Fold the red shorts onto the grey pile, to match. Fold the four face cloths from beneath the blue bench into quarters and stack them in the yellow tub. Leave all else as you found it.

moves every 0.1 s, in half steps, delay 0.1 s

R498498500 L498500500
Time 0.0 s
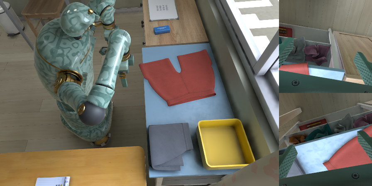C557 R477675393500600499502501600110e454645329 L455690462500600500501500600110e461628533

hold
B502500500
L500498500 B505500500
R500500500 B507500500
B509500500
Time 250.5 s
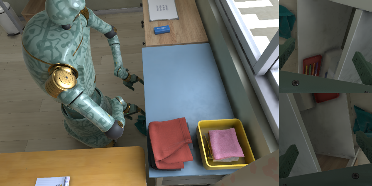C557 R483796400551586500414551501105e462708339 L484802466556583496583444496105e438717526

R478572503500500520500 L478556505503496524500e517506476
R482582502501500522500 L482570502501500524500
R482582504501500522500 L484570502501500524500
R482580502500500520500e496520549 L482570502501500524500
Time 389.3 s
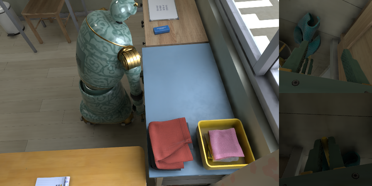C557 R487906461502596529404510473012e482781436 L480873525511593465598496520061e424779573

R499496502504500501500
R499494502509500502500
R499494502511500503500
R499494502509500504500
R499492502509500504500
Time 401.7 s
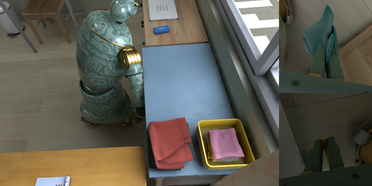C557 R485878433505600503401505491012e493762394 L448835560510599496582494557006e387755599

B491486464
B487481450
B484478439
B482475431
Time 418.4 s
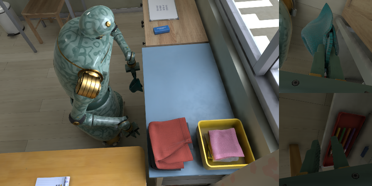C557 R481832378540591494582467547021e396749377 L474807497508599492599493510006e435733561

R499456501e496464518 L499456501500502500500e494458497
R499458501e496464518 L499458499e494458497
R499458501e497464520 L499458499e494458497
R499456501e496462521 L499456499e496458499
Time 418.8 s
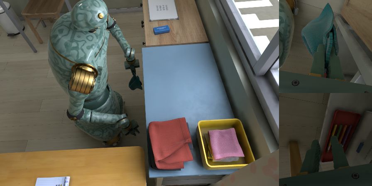C557 R481823379540591494582467547021e395741381 L474799497508599492599493510006e433724560

R497458500501500501500e496464521 L497456500e496458499
R497460500e499464524 L497458500e497460497
R500464500e501464524 L499464501500500503500e496460496
R499474501e506466523 L499474501e496464493
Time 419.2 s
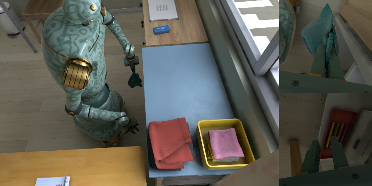C557 R481815379539592495582467547021e394733385 L474790497508599492599493510006e433715560

R499486501e504478521 L497486500e499478496
R497496500e503492517
hold
hold
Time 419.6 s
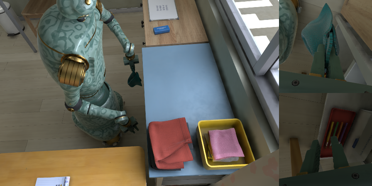C557 R480813379539592494582468547021e395729389 L473788497507599492599494510006e432711559

hold
hold
hold
hold
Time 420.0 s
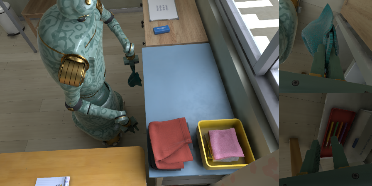C557 R480812378539592494582468547021e395729389 L473788497507599492599494510006e432711559

E511496
E537487
E572476
E604465
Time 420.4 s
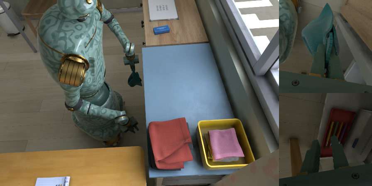C557 R480812378539592494582468547021e395729389 L473788497507599492599494510006e432711559

E622459
E623459
E605465
E572476
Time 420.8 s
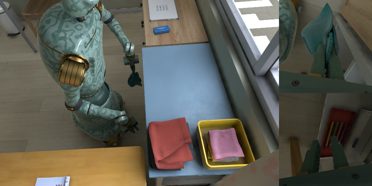C557 R481812378539592494582468547021e395729389 L473788497507599492599494510006e432710559

hold
hold
hold
hold
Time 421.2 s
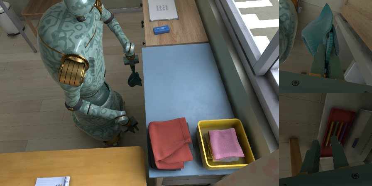C557 R481812378539592494582468547021e395729389 L473787497507599492599494510006e432710559

hold
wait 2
Re500502486
Re497502470
R498500498e497500462
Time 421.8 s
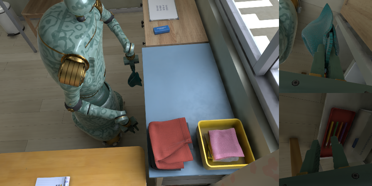C557 R481812378539592494582468547021e395729389 L473788497507599492599494510006e432711559

Re499500474
hold
hold
hold
B497500502
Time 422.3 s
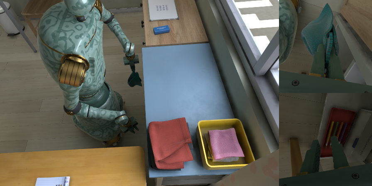C557 R481812378539592494582468547021e395729383 L473788497507599492599494510006e432711559

B487498510
B473496521
R498496500500500500500 B465495528
B469496524
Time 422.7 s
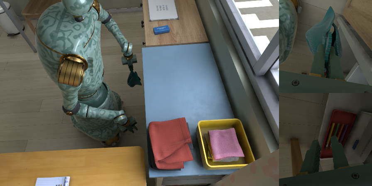C557 R477813380539592496581468549021e391729383 L467788499507599492599495513006e424711559

B484498513
R502502500
hold
hold
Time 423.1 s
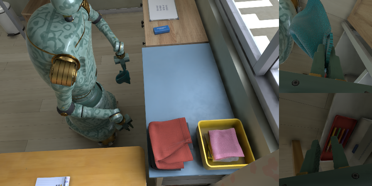C557 R472812383539592497579468553021e386729382 L456787501507599493598494517006e410710560

hold
hold
hold
hold
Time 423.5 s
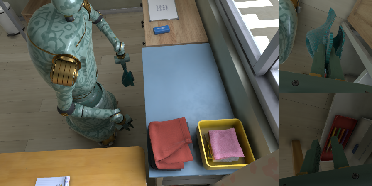C557 R472812383539592497579468553021e386729382 L456787501507599493598494517006e411711560

hold
hold
hold
hold
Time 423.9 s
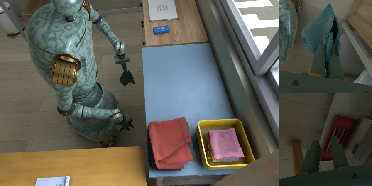C557 R472812383539592497579468553021e386729382 L456787501507599493598494517006e411711560

hold
hold
hold
hold
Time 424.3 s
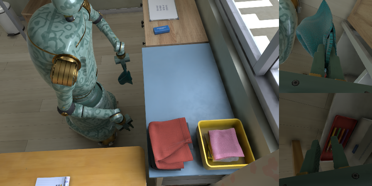C557 R472812383539592497579468553021e386729382 L456787501507599493598494517006e411711560

hold
hold
hold
hold
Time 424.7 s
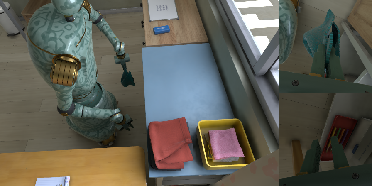C557 R472812383539592497579468553021e386729382 L456787501507599493598494517006e411711560

hold
hold
hold
hold
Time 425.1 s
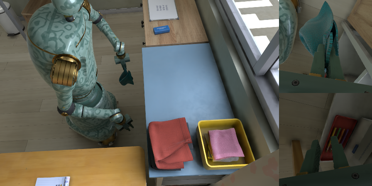C557 R472812383539592497579468553021e386729382 L456787501507599493598494517006e411711560

hold
hold
hold
hold
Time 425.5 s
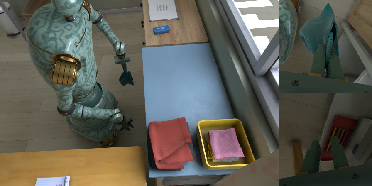C557 R472812383539592497579468553021e386729382 L456787501507599493598494517006e411711560

hold
hold
hold
hold
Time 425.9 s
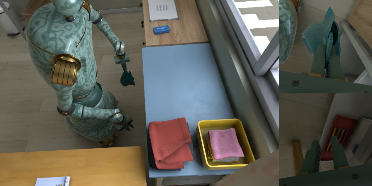C557 R472812383539592497579468553021e386729382 L456787501507599493598494517006e411711560

hold
hold
hold
hold
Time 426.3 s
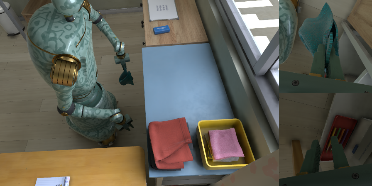C557 R472812383539592497579468553021e386729382 L456787501507599493598494517006e411711560

hold
hold
hold
hold
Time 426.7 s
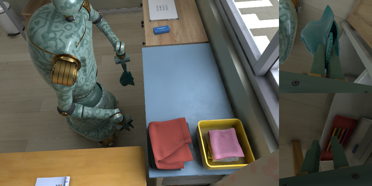C557 R472812383539592497579468553021e386729382 L456787501507599493598494517006e411711560

hold
hold
hold
hold
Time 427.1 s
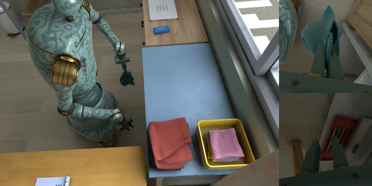C557 R472812383539592497579468553021e386729382 L456787501507599493598494517006e411711560

hold
hold
hold
hold
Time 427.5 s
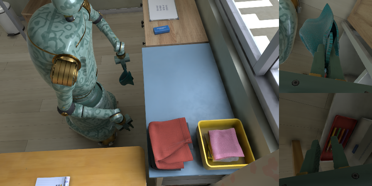C557 R472812383539592497579468553021e386729382 L456787501507599493598494517006e411711560

hold
hold
hold
hold
